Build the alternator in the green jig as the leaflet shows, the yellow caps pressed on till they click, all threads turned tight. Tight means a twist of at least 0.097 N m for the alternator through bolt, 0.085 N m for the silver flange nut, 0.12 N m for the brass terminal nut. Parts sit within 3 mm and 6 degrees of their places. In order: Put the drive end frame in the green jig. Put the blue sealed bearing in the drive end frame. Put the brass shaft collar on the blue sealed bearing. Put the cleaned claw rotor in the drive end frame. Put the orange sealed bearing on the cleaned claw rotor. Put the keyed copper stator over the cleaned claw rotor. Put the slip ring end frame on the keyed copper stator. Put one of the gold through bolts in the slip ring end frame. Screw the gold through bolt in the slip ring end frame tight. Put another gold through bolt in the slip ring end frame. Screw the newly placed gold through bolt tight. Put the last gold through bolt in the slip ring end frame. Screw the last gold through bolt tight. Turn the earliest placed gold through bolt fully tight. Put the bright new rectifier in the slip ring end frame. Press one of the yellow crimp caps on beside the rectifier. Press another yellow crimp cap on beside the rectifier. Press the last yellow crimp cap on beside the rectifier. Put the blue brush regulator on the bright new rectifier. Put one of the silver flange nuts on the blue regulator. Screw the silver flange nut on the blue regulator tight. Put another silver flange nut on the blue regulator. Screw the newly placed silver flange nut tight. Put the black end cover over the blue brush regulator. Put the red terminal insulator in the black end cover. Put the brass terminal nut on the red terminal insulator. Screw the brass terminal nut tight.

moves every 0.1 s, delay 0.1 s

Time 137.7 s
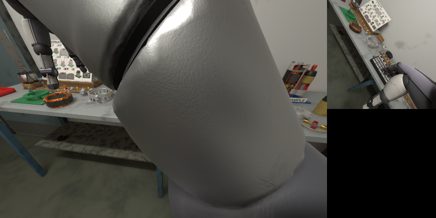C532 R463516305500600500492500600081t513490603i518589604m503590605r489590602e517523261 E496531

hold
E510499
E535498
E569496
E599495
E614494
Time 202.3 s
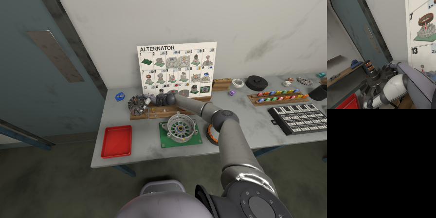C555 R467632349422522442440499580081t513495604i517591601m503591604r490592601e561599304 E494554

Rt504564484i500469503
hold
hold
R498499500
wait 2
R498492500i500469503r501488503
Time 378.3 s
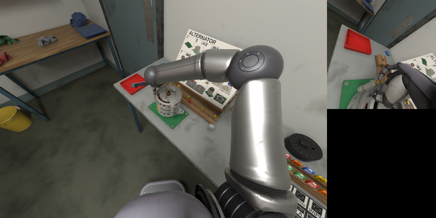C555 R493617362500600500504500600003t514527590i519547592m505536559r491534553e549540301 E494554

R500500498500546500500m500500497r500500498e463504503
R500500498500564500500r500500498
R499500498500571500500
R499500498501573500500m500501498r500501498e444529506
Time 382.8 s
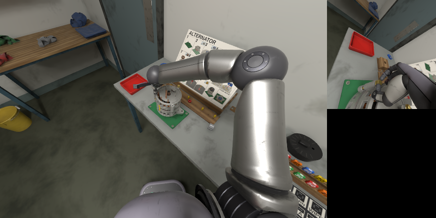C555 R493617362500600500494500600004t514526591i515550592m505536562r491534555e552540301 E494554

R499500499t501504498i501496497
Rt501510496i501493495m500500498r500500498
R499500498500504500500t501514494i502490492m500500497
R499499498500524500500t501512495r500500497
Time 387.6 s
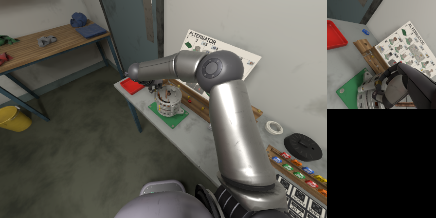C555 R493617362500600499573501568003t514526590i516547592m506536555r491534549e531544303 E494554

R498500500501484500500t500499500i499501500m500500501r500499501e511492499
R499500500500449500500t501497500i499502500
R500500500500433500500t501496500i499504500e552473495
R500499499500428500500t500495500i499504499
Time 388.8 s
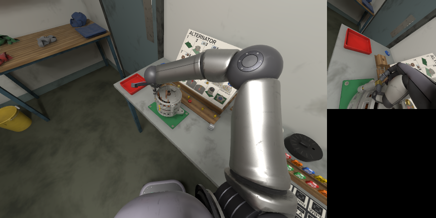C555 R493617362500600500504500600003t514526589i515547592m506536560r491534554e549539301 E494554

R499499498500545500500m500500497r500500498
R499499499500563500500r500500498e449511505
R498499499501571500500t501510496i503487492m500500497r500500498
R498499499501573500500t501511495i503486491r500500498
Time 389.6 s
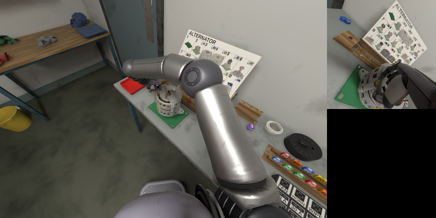C555 R493617362500600500590500544003t513526590i517547593m506536555r491534550e525549303 E494554

R500499500500433500500t501496500i499504500
R500499498500428500500t500495500i499504499e558479495
R500499498500431500500
R499499498500450500500
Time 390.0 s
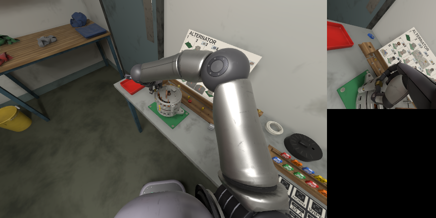C555 R493617363500600500547500588009t514522590i515551593m506537556r491534551e538540302 E494554

R499499498500472500500t501502500i500504500m500500503r500500502
Rt501504500i500503500m500500504r500500503
Rm500500505r500500503
Rr500500502
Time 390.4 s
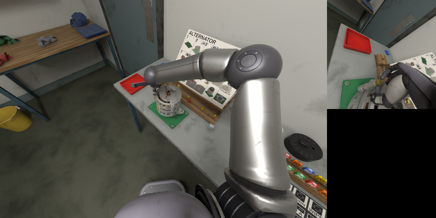C555 R493617362500600500505500600011t514522590i515555592m506536558r491534553e548539301 E494554

hold
R500498500500496500500r500500501
R499498500501488500500
R498498500501485500500t500504500i500494499m499500501
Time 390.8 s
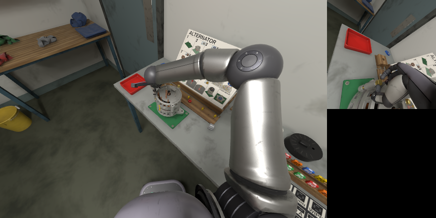C555 R493617362500600500504500600009t515524590i515555592m506536562r491534555e549539301 E494554

Rt500504500
R499499499t500504500i501495500
Rt500498500i501495500
Ri501495500
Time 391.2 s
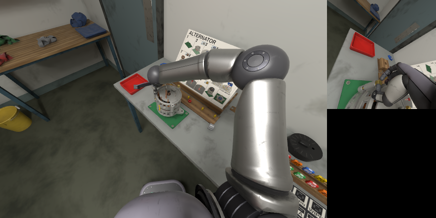C555 R493617362500600501491499600004t515526591i515550592m505536562r491534555e551539301 E494554

Rt500499500i500499500
Rt500505498i500496497m500500499r500500499
Rt501510495i501492494m501500497r500500498
Rt501513494i502489493
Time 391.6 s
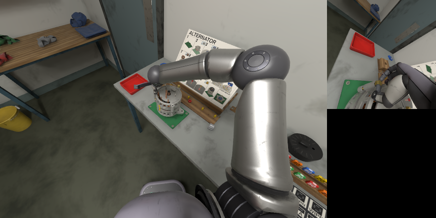C555 R493617362500600501491499600004t515526590i515548591m505536562r491534555e551539301 E494554

Rm500500497r500500498
R499499499500510500500t501513494i502488493m500500497r500500498e494501502
R499499499500528500500r500500498
R499499499500545500500m500500497r500500498
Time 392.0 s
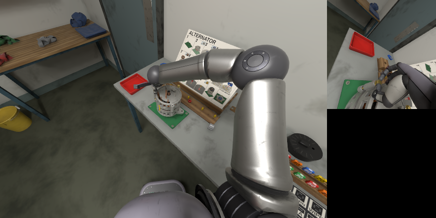C555 R493617362500600500496500600003t515527590i518547591m505536558r491534552e551539301 E494554

R499499499500556500500i500488493r500500498
R498499499500560500500e452511504
R498499499500561500500m500500498r500501498
R498499499501561500500
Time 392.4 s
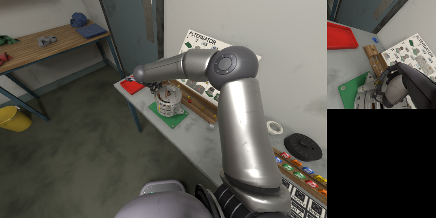C555 R493617363500600500553500585003t513526591i517547592m505536556r491534550e539540302 E494554

R498499499501561500500e456534506
R498499499500539500500t502507497i501493496
R499500500500500500500t501500500i500499500m500500501r500499501
R499500500500461500500t501498500i500501500
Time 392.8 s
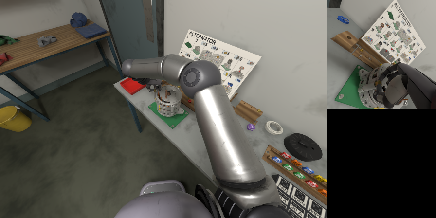C555 R493617362500600500590500543003t513527590i517548592m505536554r491535549e525549303 E494554

R500500500500438500500t501496500i500503500e544469494
R500500499500429499500t500496500i500504499
R500499499499427499500t500496500i500504499e559483495
R499499498500439500500t501500500i499495500m500500507r500500506
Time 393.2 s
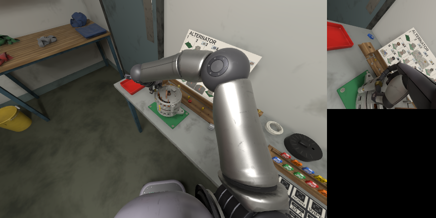C555 R493617363500600500547500588008t513523590i517551592m505536555r491534550e536541302 E494554

R499498498500461500500t501500500i499495500
hold
Rt500501500i500499499
Rt501506498i501495496m500501500r500500499
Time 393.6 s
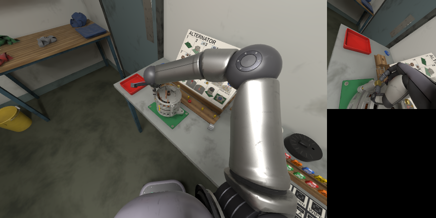C555 R493617362500600500505500600007t514522590i515548592m505536562r491534556e548539301 E494554

Rt501511496i502490494m500500497r500500497
Rt501513494i502488492
Rt501510496
R499499498500512500500t501511495i502486492m500500497r500500498
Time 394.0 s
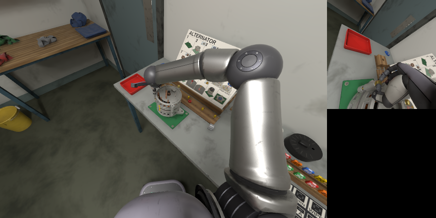C555 R493617362500600500505500600003t515526590i517547592m505536559r491534553e548539301 E494554

R499500499500534500500r500500498
R499500499500555500500m500500497r500500498e456508504
R500500498500567500500t501510496i502488493m500500497r500500498
R499500498501572500500t501511495i502487492r500500498
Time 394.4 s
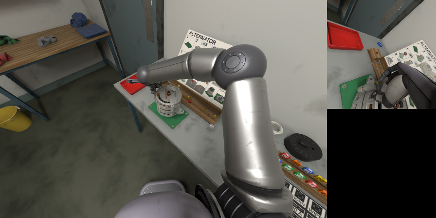C555 R493617363500600500541500591003t515526590i516547592m505537556r491534551e542539301 E494554

R499500499501573500500t501512494i503487491m500500498r500501498e446536506
R498500498501549500500t501506497i502493496r500500499
R499501499500506500500t501500500i499500500m500500501r500500501
R499501500500464500500t501498500i500501500
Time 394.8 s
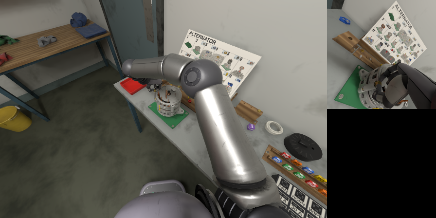C555 R493616362500600500590500544003t514526590i516547593m505537554r491534549e526548303 E494554

R500500500500439500500t501496500i499503500e544471495
R500500499500430499500t500495500i499504499
R500499499500427500500t500495500i499507499m500500502r500500502e559484496
R499499498500439500500t500500501i501494499m500500507r500500505
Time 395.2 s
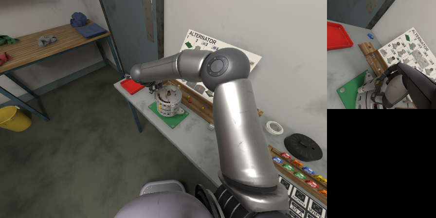C555 R493617363500600500548500588009t514522590i515551592m505537555r491534550e536541302 E494554

R499499498500461500500t500500501i501494500r500500505
Rt499500500i501494500
R498499499500494500500t500501499i500499499
Rt501506498i501495496m500500499r500500499
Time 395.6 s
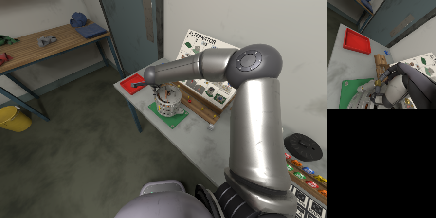C555 R493617362500600500505500600008t514521591i516548593m505536562r491534555e548539301 E494554

Rt501511496i502490493m500500497r500500497
Rt501513495i502488492
Rm500500497
R499499498500513500500t501511495i502487492m500500497r500500498
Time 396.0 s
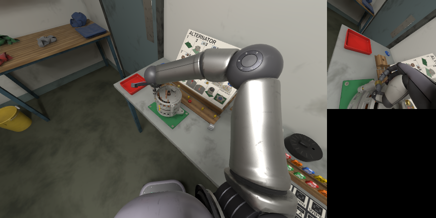C555 R493617362500600500504500600003t515526589i517547592m505537559r491534553e548539301 E494554

R499499499500534500500r500500498e473502502
R500499499500555500500m500500497r500500498
R500499499500567500500t501511495r500500498e447515505
R499500499501572500500
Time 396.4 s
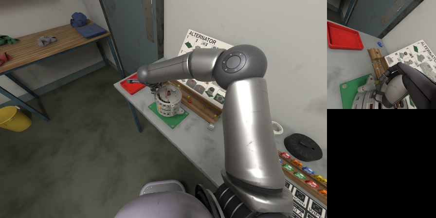C555 R493617363500600500541500591003t515526590i515547592m506537556r491534551e542539301 E494554

R499500499501573500500m500500498r500501498e446536507
R499500499501549500500t501506497i502493496m500500499r500500499
R499500499500506500500t501500500i500500499m500500501r500500501
R499500500500464500500t501498500i500501500e525481497
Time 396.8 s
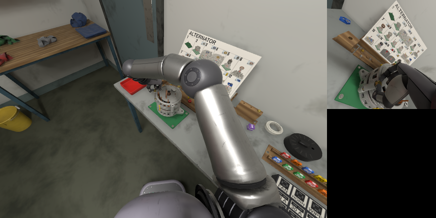C555 R493617362500600500590500544003t514526590i516547592m506537554r491534549e526548303 E494554

R500500500500439499500t501496500i499503500m500500501
R500499499500429499500t500495500i499504500e554474494
R500499499500427499500t500496500i499504500
R499499498500439500500t499500500i501494499m500500507r500500505
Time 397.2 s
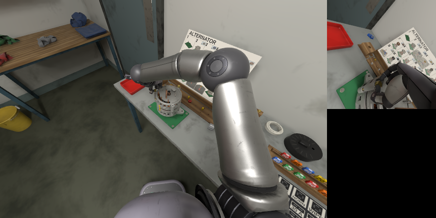C555 R493617363500600500548499588009t515522590i515551592m506537556r491534550e536541302 E494554

R499499498500461500500t499500500i501494499
hold
Rt500502500
Rt501507498i501494496m500500498r500500499
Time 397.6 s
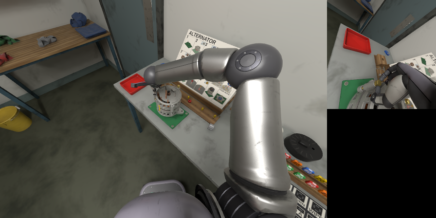C555 R493617362500600500505500600008t514521590i516547592m506536562r491534555e548539300 E494554

Rt501512496i502490493r500500497
Rt501512495i502488492m500500497
Rt502511496i503487492m500500497
R499499498500512500500i502486492r500500498e493502502
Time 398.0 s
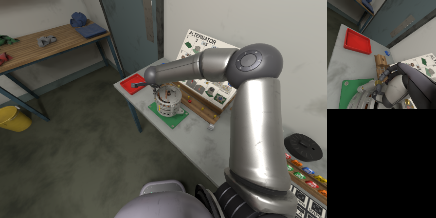C555 R493617362500600500505500600003t515526590i517547592m506536560r491534552e548539300 E494554

R499499499500534500500t501511495m500500497r500500498
R499499499500555500500i503486491r500500498
R499500498500567500500m500500497r500500498e447516505
R499500499501571500500
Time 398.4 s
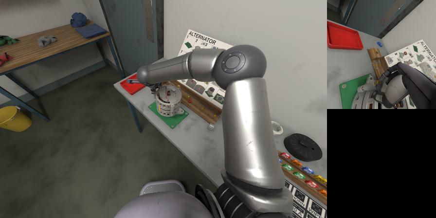C555 R493617363500600500541500591003t514526590i515547593m506537556r492534550e542539302 E494554

R498500499501573500500m500500498r500501498
R498500499501549500500t501506497i501493496r500500499
R498500500500506500500t501500500i500499500m500500501r500500501e496504501
R499500501500464500500t501498500i500501500
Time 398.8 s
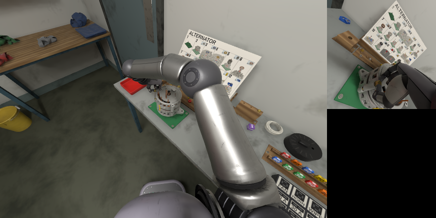C555 R493617362500600500590500544003t513526590i515547593m506537554r491535548e525548303 E494554

R500500501500439500500t501496500i500503499e547472496
R500499499500429500500t500495500i500504499
R500499498500427500500t499495500i499507499m500500502r500500502
R499498498500438500500m500500504r500499503e551491496
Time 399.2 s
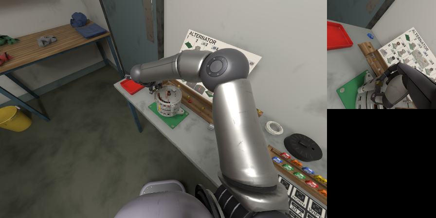C555 R493617363500600500548500588009t514522590i515551592m506537556r492534550e536541302 E494554

R499499498500461500500t500501500m500500505r500499504
R499499498500482500500t501504500i500501500m500500504r500500503
Rm500500503r500500503
hold
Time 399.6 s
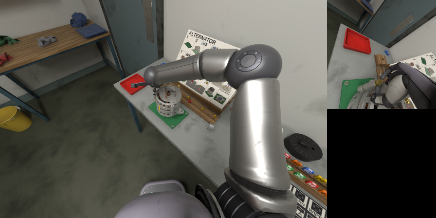C555 R493617362500600500505500600011t514522590i514555592m506536561r492534554e548539301 E494554

hold
R499499500500495500500
R498499500500491500500t500503500i500496500
R498499500500491500500i500495500
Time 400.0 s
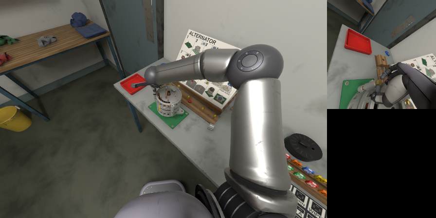C555 R493617362500600500502500600010t514523590i515555592m506536562r492534556e549539301 E494554

Rt500503500i501495500
Rt500498500i501495500
R499500499i501495500
Ri500495500
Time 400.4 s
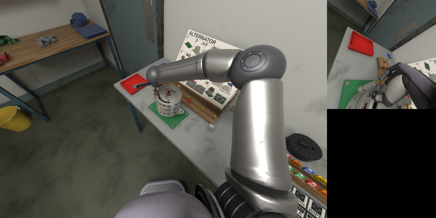C555 R493617362500600500496500600005t514525591i515549592m506536562r492534556e550539301 E494554

Rt500502499i500498498
Rt501508497i501494495m500500498r500500498
Rt501512495i502490493m500500497
Rt501512495i502489493r500500497
R499499498500504500500t501512495i502488493m500500497
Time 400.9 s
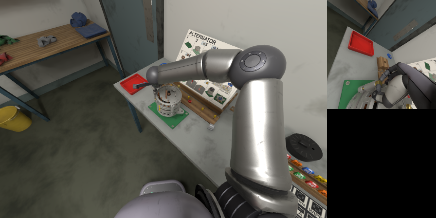C555 R493617362500600500496500600003t515526590i516547591m506536560r492534554e550539301 E494554

R499499499500524500500t501512495i500487493m500500497r500500498
R499499499500547500500r500500498e462502502
R500499499500566500500t502512494i502487492m500500497r500500498
R500500498501575500500
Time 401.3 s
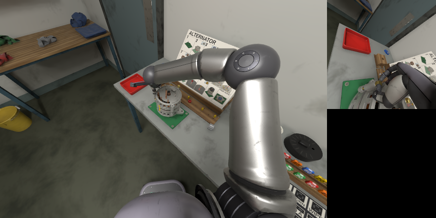C555 R493617362500600500516500599003t514526590i516547592m506536557r492534552e545539301 E494554

R499500498501578500500m500500497r500500498e441531507
R498500498501571500500t502510496i502490494m500500499
R498500499500532500500t501503499i501496498m500500501r500501500
R498500500500486500500t500499500i500501500r500500501
